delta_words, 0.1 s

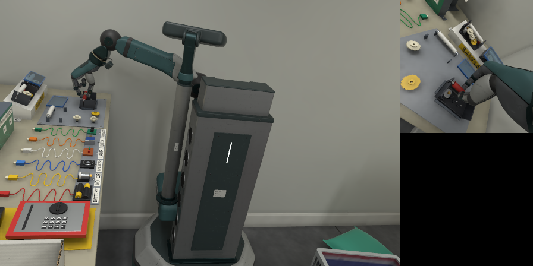R -372 461 1207, 10 99 14, -97 12 -20, 2, tips 15 35 124, 16 58 126, 7 45 63. Base. Camera 1290, 7 41 91, 99 -16 0

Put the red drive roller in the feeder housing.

R down 12 tipaway 0 close 2t501509497i502489496m500500500 B500500500
